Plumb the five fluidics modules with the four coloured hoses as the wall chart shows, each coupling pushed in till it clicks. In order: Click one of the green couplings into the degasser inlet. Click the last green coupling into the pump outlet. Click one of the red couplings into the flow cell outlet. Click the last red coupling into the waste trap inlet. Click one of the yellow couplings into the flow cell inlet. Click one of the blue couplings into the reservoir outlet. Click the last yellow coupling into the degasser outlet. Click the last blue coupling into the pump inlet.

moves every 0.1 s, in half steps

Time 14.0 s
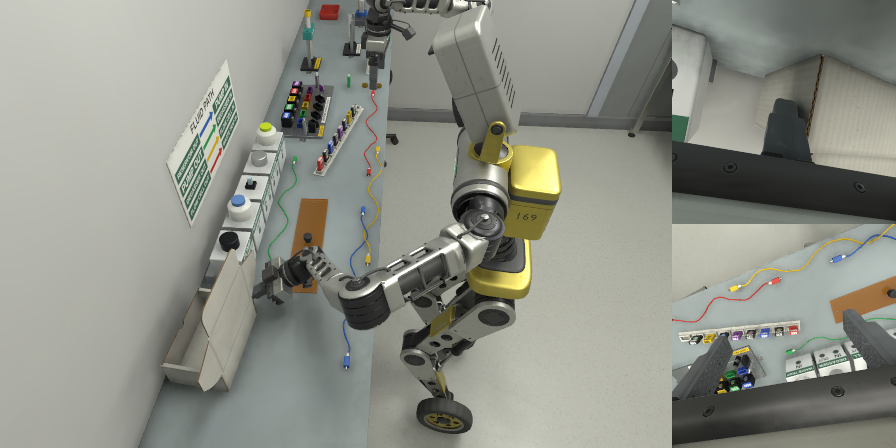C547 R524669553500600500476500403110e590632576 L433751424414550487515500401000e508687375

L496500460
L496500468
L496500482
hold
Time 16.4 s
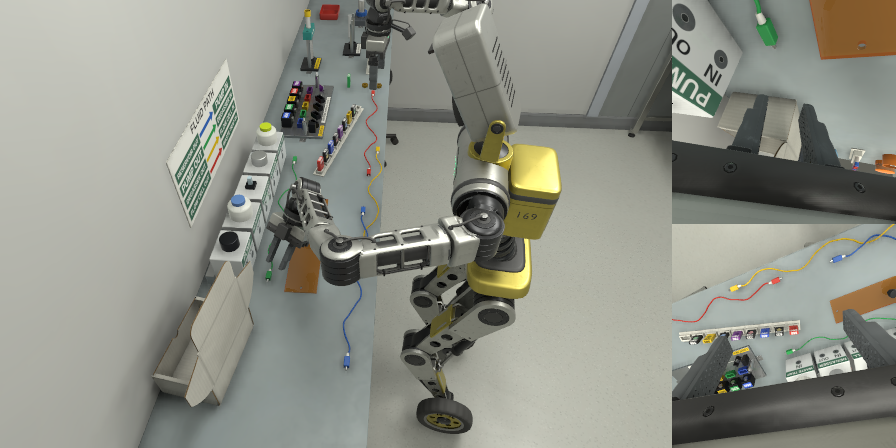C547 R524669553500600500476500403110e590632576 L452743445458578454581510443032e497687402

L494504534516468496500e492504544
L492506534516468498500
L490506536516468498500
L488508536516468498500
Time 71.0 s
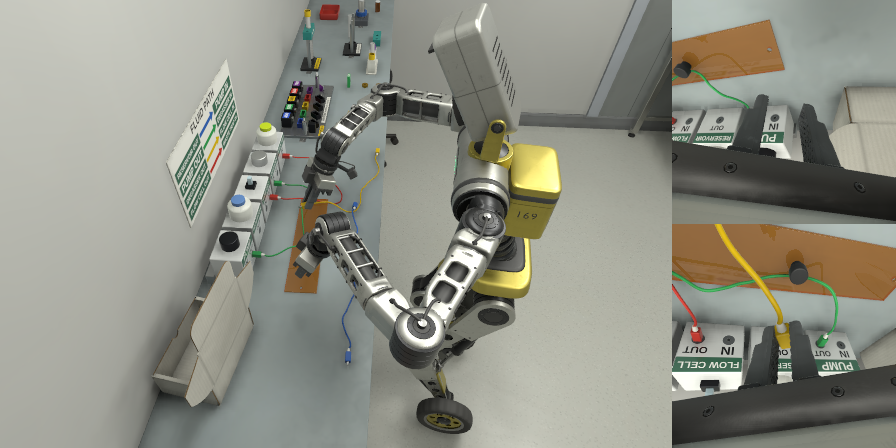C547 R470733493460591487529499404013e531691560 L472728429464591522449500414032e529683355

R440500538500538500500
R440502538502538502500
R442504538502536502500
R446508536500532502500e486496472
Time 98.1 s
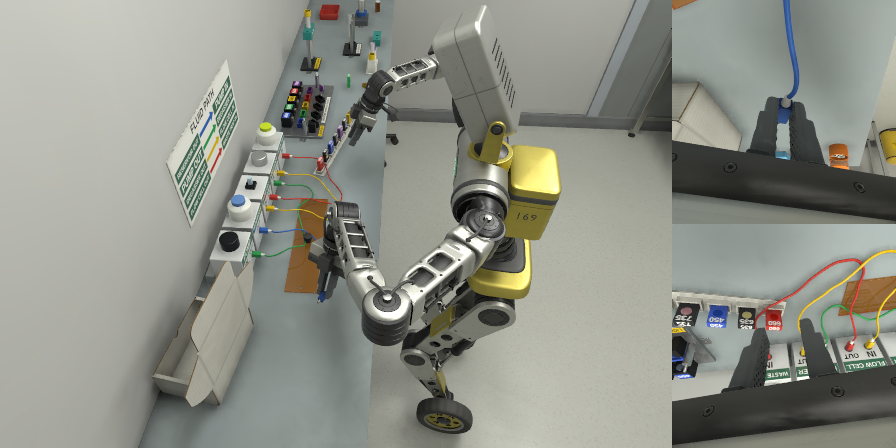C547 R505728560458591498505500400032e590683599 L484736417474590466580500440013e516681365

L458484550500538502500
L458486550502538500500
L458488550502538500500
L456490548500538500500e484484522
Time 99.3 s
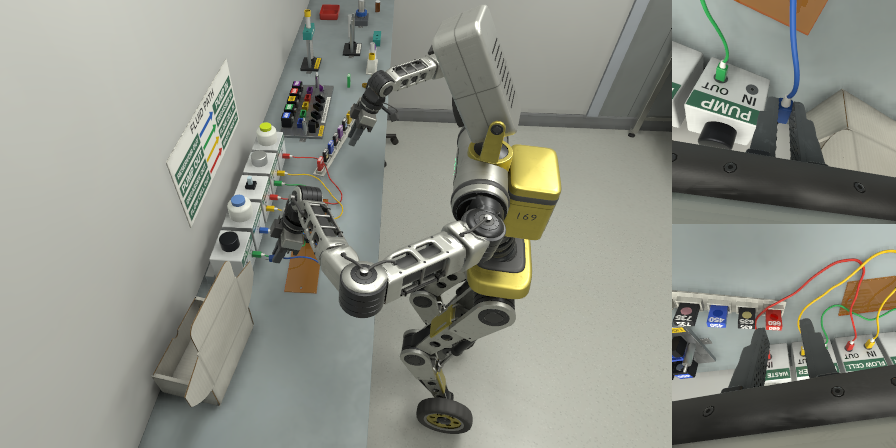C547 R505727560458591498505500400032e590683599 L452733443457590498507501400013e506679378

L446510518500534500500
L458510512500526502500
L472506506500518502500
L486502502
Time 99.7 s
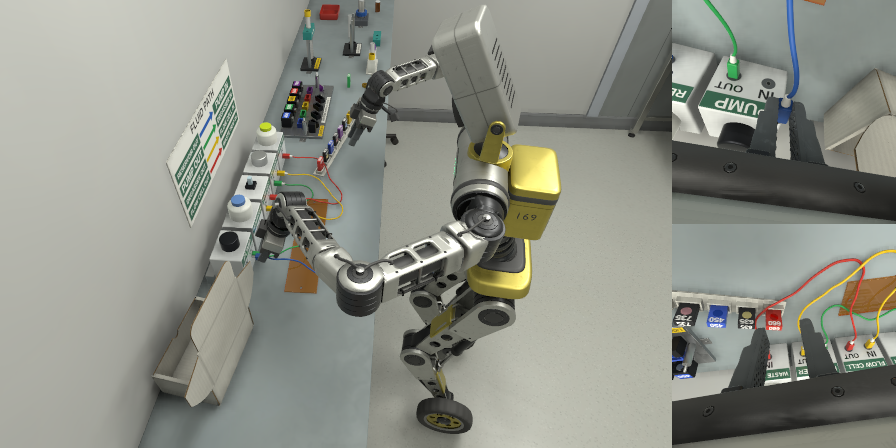C547 R505728560458591498505500400032e590683599 L444735445457590505489501401013e505681380

hold
hold
L500514504e498498504
L498530508e494506510
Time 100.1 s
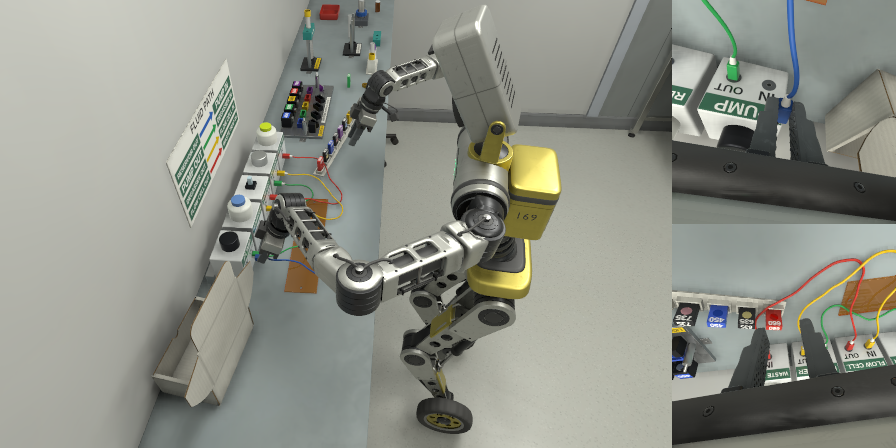C547 R505727560458591498505500400032e590683599 L444737446456590505489501401013e504681381

L496552514e492516514
L496570518
L492574520
L488566518
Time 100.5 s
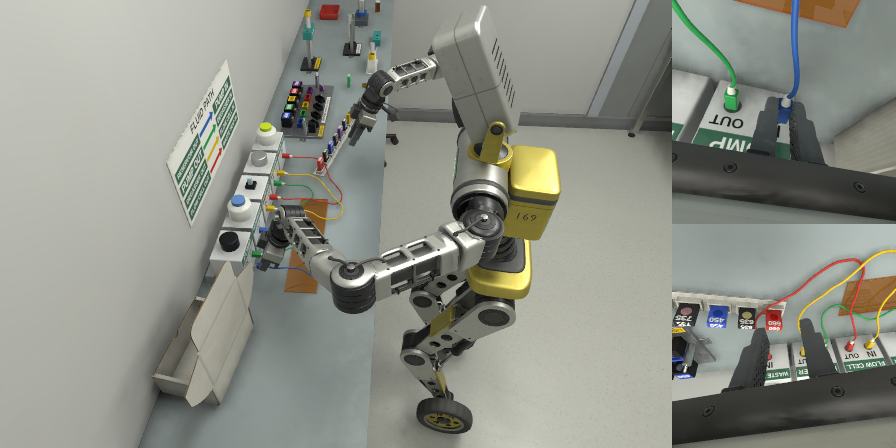C547 R505728560458591498505500400032e590683599 L442751450457590505489500401013e502686385

L482542514
L476516508
L474502504
L474500502
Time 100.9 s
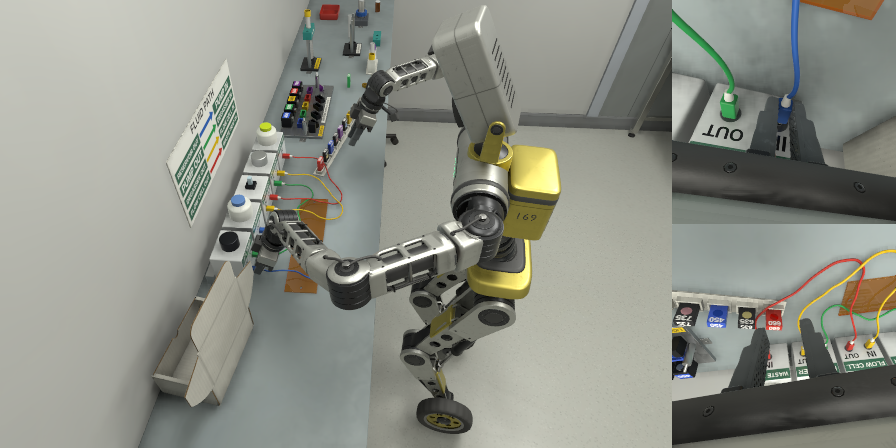C547 R505727560458591498505500400032e590683599 L437755451457590505489501401013e500689389

L474500504500500504500
L468502504502500508500
L462502504
L456502504502502510500
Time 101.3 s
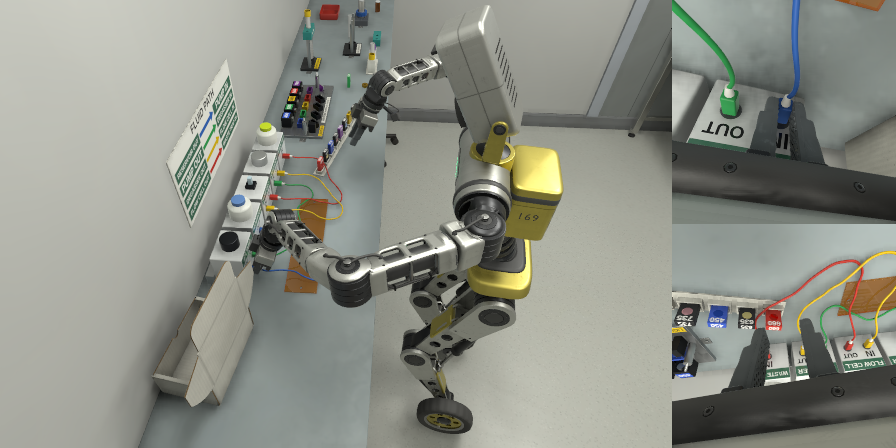C547 R506727560458591498505500400032e590683599 L436755451457590505489501401013e500690391

R494504502 L456502504
L464502506
R494504502
R494504502 L466502506
L472502504504500508500
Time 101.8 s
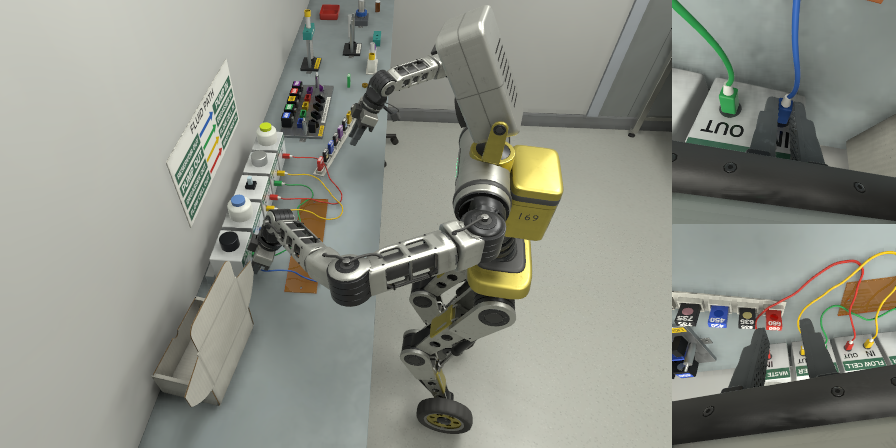C547 R506727560458591498505500400032e590683599 L435755451457590505489500401013e499690392

L482502502502500504500e500494500
L490500502
L496500502502500502500
L498500502
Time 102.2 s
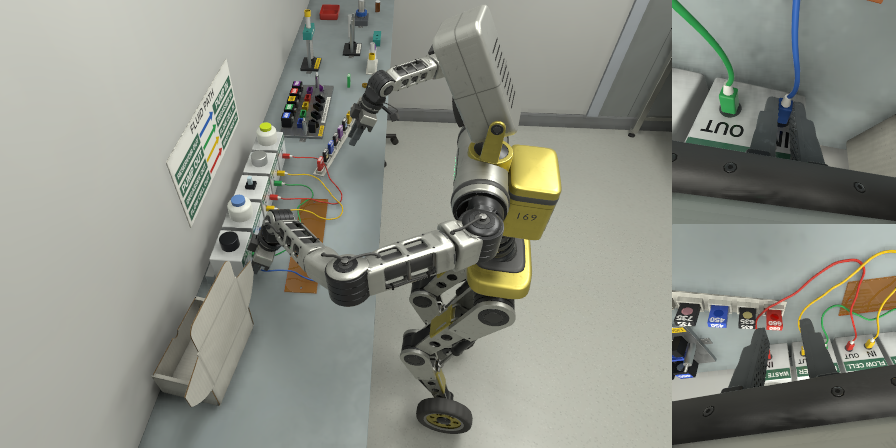C547 R506727560458591498505500400032e590683599 L435755451457590505489500401013e499689391

L502500500
hold
hold
hold
L502500500500498498519
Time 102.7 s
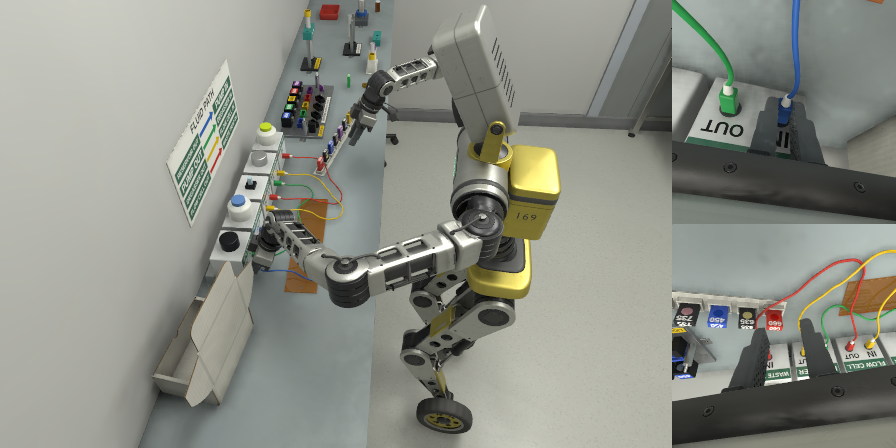C547 R505728560458591498505500400032e590683599 L435755451456590506488501401013e500689391

hold
L502500500500500500500
hold
L502492500
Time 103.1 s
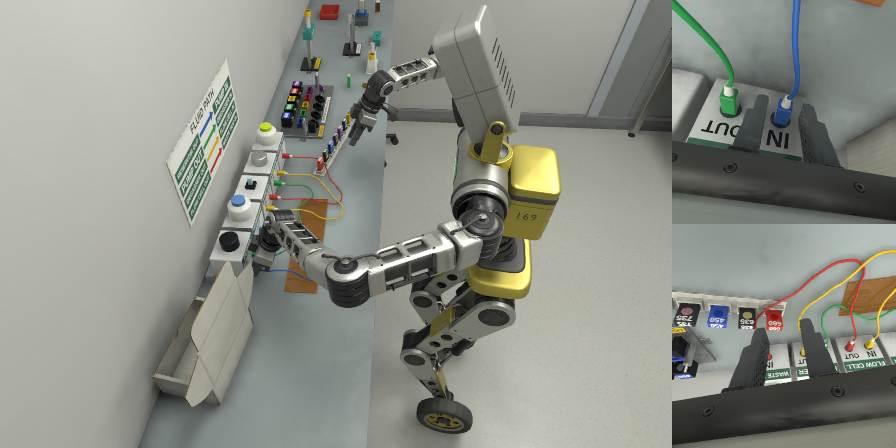C547 R506728560458591498505500400032e590683599 L436755451457590506489501401032e500689391

L504478500
L516460498500500502500
L536446494500500506500
L556440486502500512500
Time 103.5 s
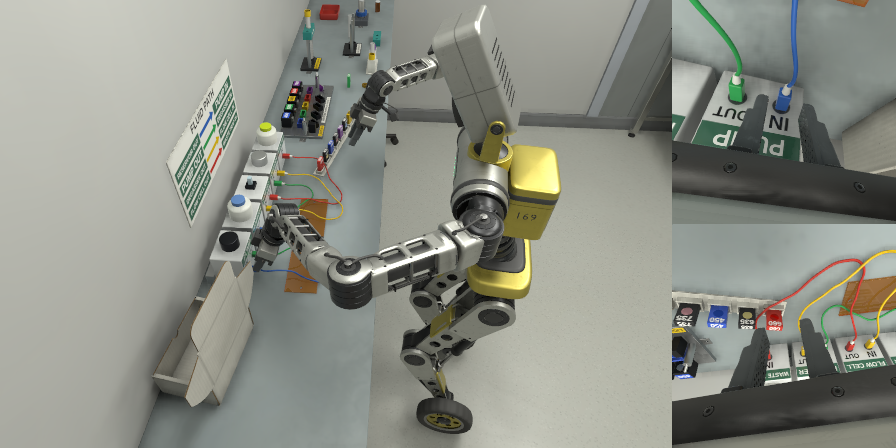C547 R505728560458591498505500400032e590683599 L438749451456589505489501401032e501686387

L570446476502500516500e532472436
L570460456502500518500
L556474430502500516500
L540486410502502514500
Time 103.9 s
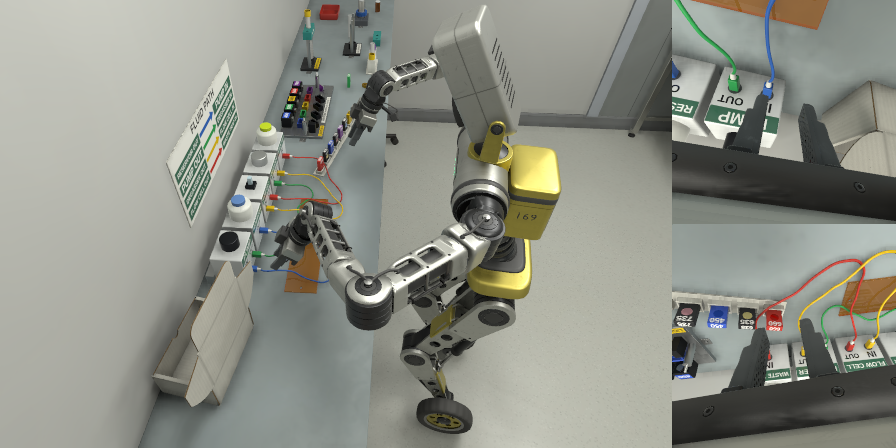C547 R506728560458591498505500400032e590683599 L453738442444582507489501401032e511683371

L528494402502502514500
L518500400502502514468
L506504398502502514500
L496504398502502512500
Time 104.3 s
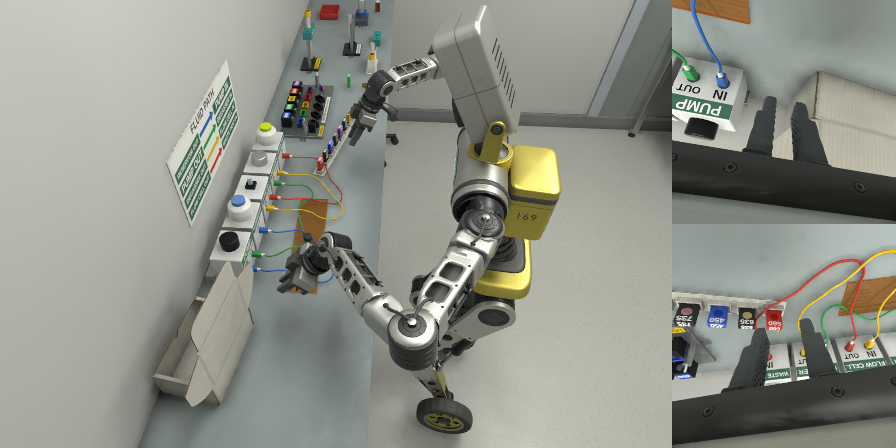C547 R506728560458591498505500400032e590683599 L458737420435576509487501401002e530686354

L490506398502502512500
L480508400500502514500
L474510400500502514500
L468510402502502514500
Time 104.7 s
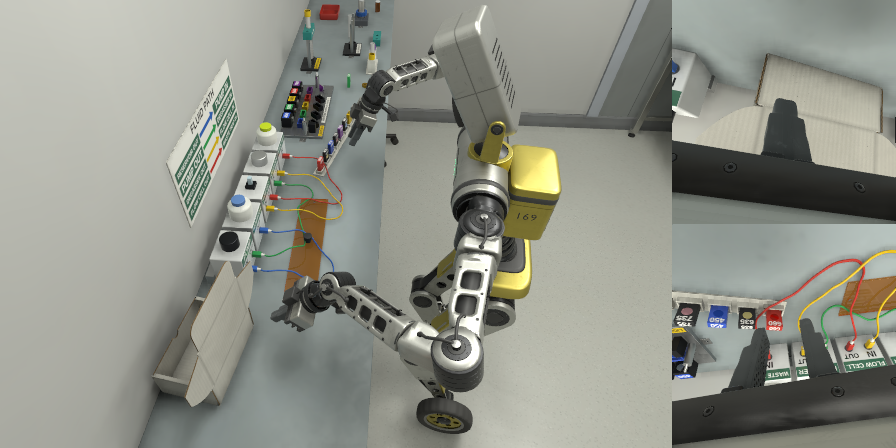C547 R506728560458591498505500400032e590683599 L455739399428569511485500401000e547687346

L464512402504502514500
L462512404502502514500
L462512406502500512500
L464512408502500512500
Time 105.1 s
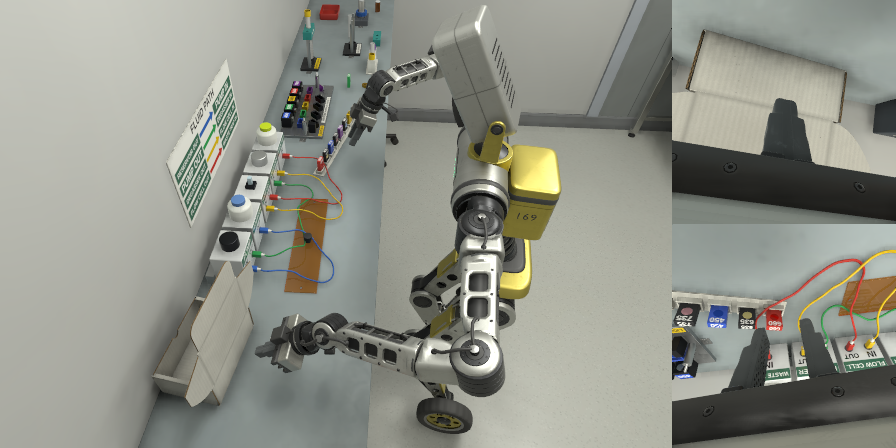C547 R506728560458591498505500400032e590683599 L447741378422561513484501401000e554687344

L466512412502502512500
L470510420502502512500
L474506440502502510500
L480504456500502506500
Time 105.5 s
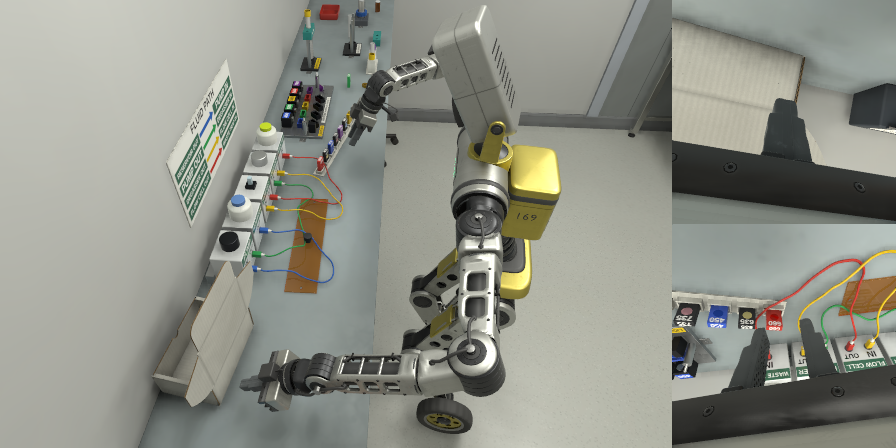C547 R506728560458591498505500400032e590683599 L441743361417554515482501402000e553687344

L484504460500500504500
L486504462500500506500
L486504464500502506500
L486504468500502504500
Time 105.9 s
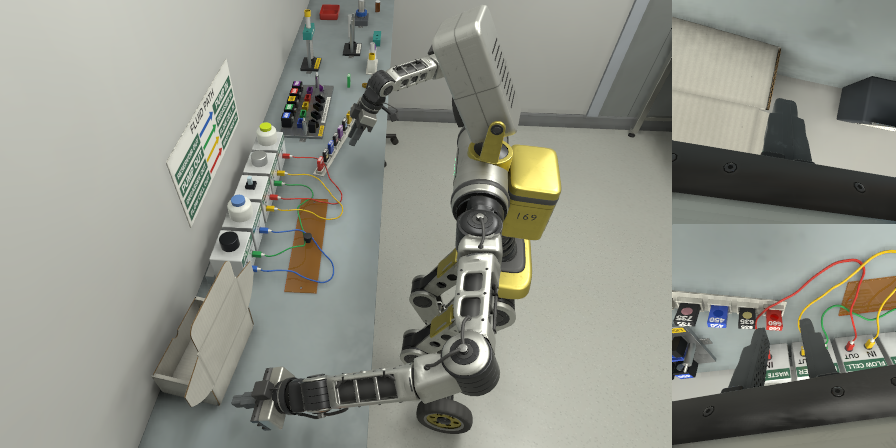C547 R506728560458591498505500400032e590683599 L438744352416551516482500402000e550688345

L492502480500500504500
hold
hold
hold
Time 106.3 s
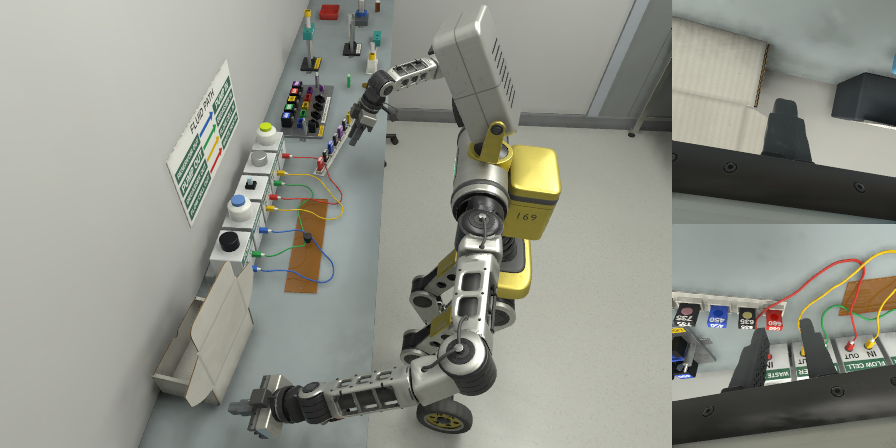C547 R506728560458591498505500400032e590683599 L437744350415550516482500402000e550688345

L488508502
L474516504
L464518506
L462520506
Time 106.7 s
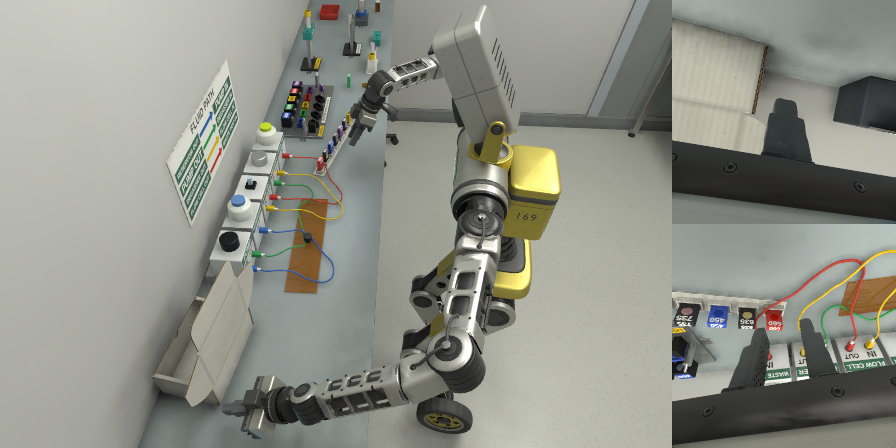C547 R505728560458591498505500400032e590683599 L432747350415550516482500402000e544689347

L460520506
L456518508
L450512508
L454506512e460528524
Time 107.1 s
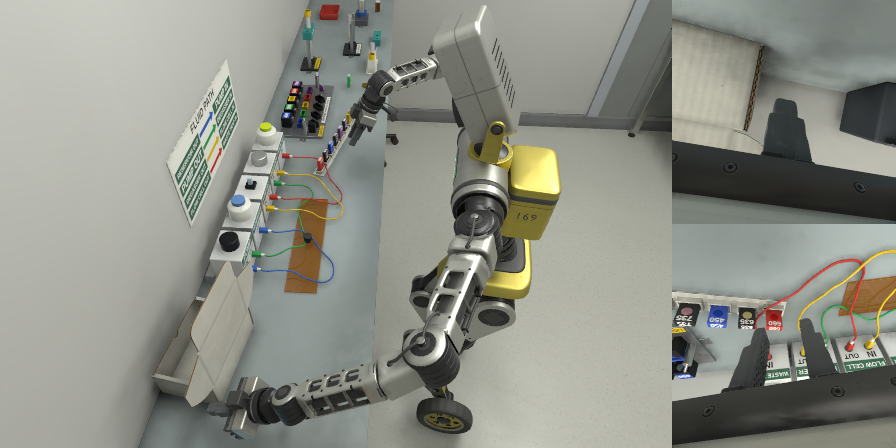C547 R506728560458591498505500400032e590683599 L422751352415550516482500402000e534693352

L464506516
L482504520
L496498526500500500500
L508500528
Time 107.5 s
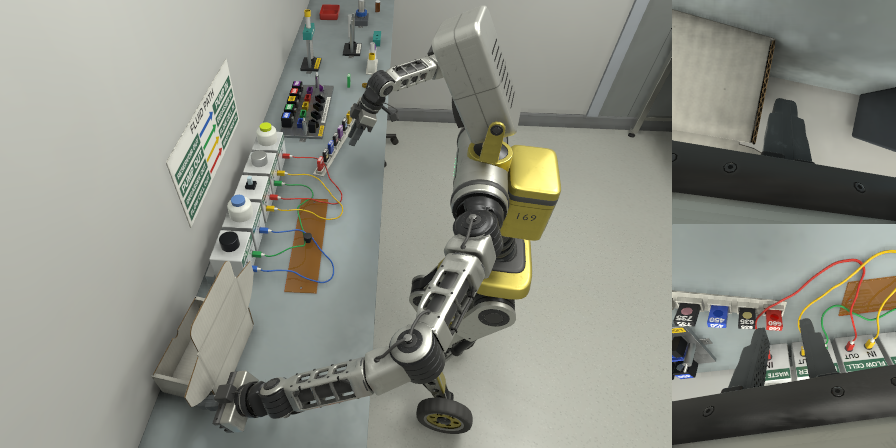C547 R506728560458591498505500400032e590683599 L417751356415550516482500402000e530696354

L510500530
L512500536
L514500542
L514500542
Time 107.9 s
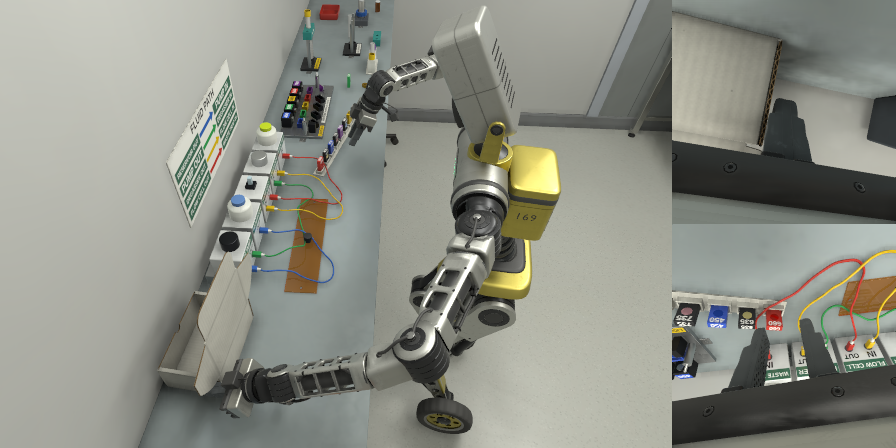C547 R506728560458591498505500400032e590683599 L420751364415550516482500402000e531692353

L514500542
L514500542
L516500542
L514500536
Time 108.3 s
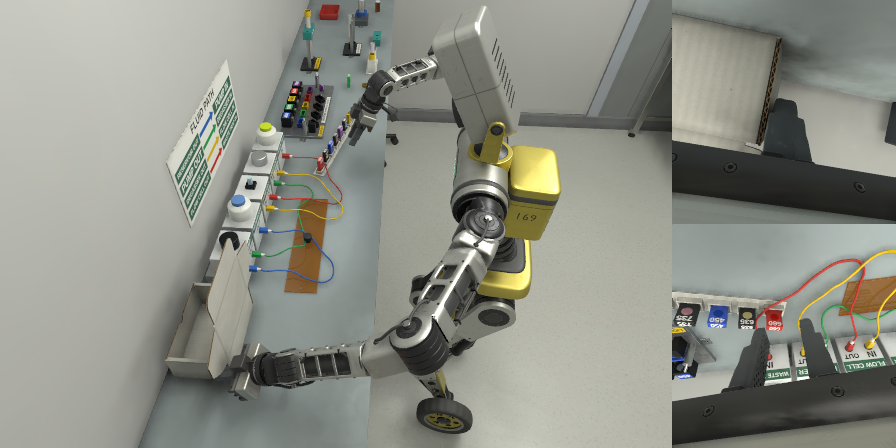C547 R506728560458591498505500400032e590683599 L423751373415550516482500402000e530685354

L512500528
L508502516
hold
hold
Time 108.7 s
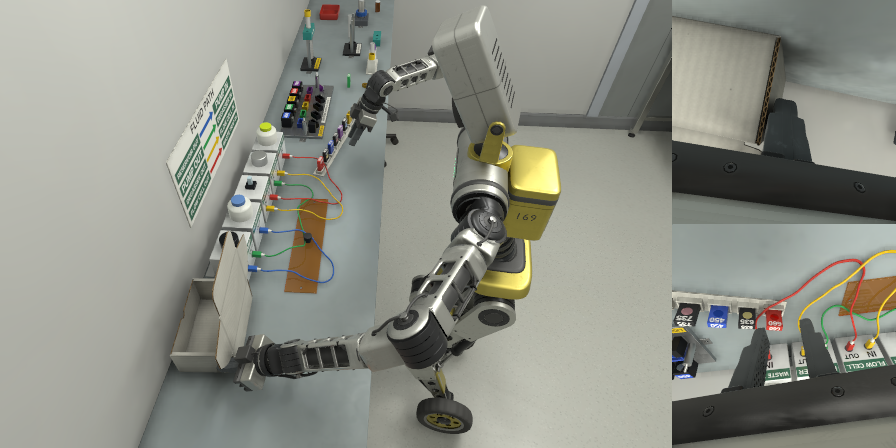C547 R506728560458591498505500400032e590683599 L424751377415550516482500402000e529682355

hold
L508498492500504498500
L518496484500510496500
L530494474500516494500
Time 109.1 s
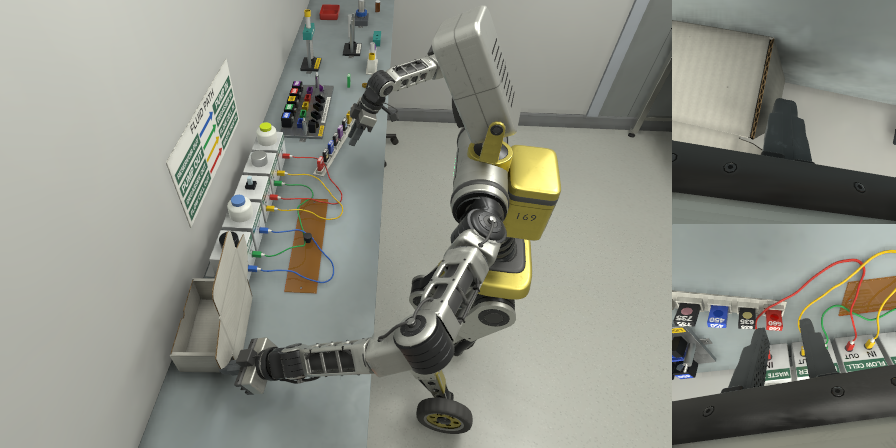C547 R506728560458591498505500400032e590683599 L427751375417552520477501403000e532683353

L542490466498520490500
L556478464494522486500e568518466
R500500500500500500540 L566464472494522484540e576518468
R500500500500500500540 L578456478492518480540
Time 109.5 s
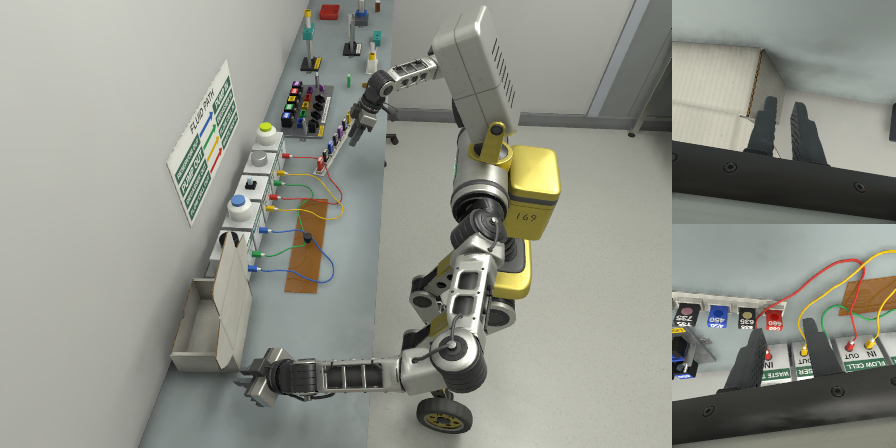C547 R505727560458591498505500400053e590683599 L440745368427561530462501407031e546688346

R500500500500500500540 L582448486490516478540e574518478
R500500500500500500540 L580448488488512476540e560512486
R500500500500500500533 L574452492488512478540e546508492
L556462496492508484530e534506494
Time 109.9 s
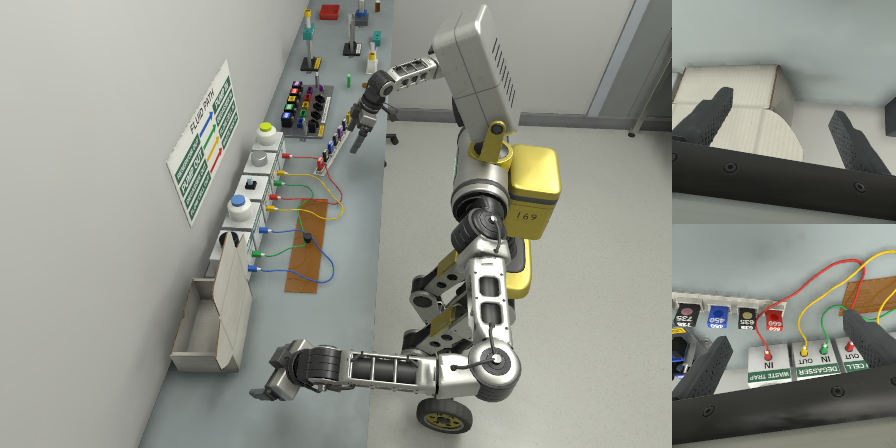C547 R506728560458591498505500400110e590683599 L456734366440574531454500411109e560692343

L536474500496506490500e518502498
L518490502498504494500
L504494502
R500502500
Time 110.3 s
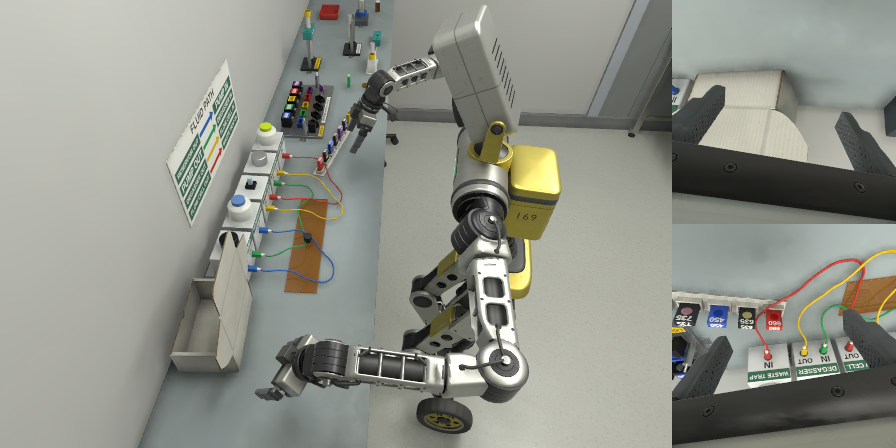C547 R505728560458591498505500400110e590683599 L460732366443576531453500412110e563692343

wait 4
L498500502
hold
hold
hold
